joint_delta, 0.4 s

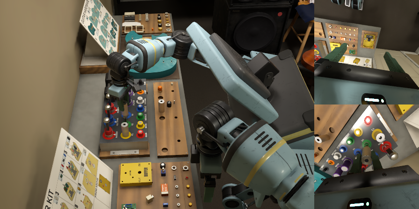R joints 133 29 -90 75 -81 98 -107, 604 -187 168, 0 0 -100, 43 90 0, 27. L joints 34 130 38 117 144 -99 46, 316 296 360, 0 0 -100, 0 100 0, 110. Torso joints 337. Base. Camera 404 811 1081, 5 -74 -67, -100 -5 -2

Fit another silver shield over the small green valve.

R491503497506493489502490 B500500500
